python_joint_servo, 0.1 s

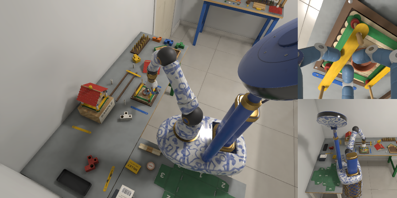R joints 37 38 -15 114 20 30 -52, 335 -319 71, 0 0 -100, 97 -25 0, 19, tips 0 -20 133, 13 9 132, -14 9 131. Torso joints 584. Base. Camera 212 563 1183, 9 -59 -80, -98 -19 3
arm.servo_j([0.644, 0.672, -0.265, 1.989, 0.340, 0.519, -0.900])
arm.gripper.move(0.019)
arm.move_thumb(0.000, -0.020, 0.133)
arm.move_index(0.013, 0.009, 0.132)
arm.move_middle(-0.014, 0.009, 0.131)
torso.move(0.584)
base.move(0.000, 0.000, 0.000)

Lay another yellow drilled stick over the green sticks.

arm.servo_j([0.667, 0.728, -0.235, 1.983, 0.360, 0.464, -0.918])
arm.gripper.move(0.004)
arm.move_thumb(0.000, -0.016, 0.130)
arm.move_index(0.012, 0.007, 0.131)
arm.move_middle(-0.013, 0.008, 0.131)
